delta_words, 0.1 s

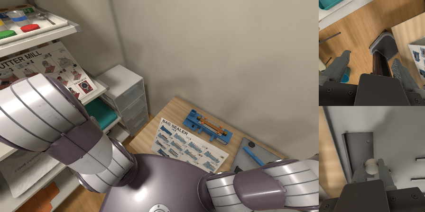R 547 834 62, 0 100 0, 84 0 -54, 28. L -349 513 242, -1 100 0, 96 1 27, 94. Base. Camera 904, 0 80 60, 100 0 0

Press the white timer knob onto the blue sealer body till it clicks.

R left 33 up 3 away 55 ccw 9 close 28 L right 0 tipaway 0 B500500500
